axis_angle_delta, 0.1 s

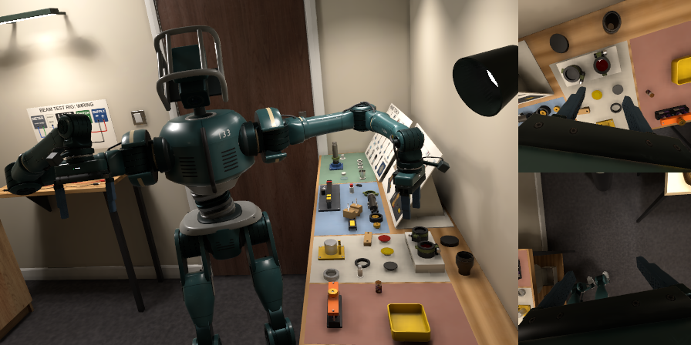R 354 -308 363, 28 -4 -96, -14 -99 0, 110. L 339 546 179, 1 2 -100, 67 -75 0, 66. Base. Camera 1310 21 723, -94 10 -34, 16 98 -14

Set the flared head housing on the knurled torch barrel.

right position: 0.0 0.0 0.0
left position: 3.4 3.7 -1.0; rotation: 0.30 -0.23 0.93 11.3
base: 0.0 0.0 0.0
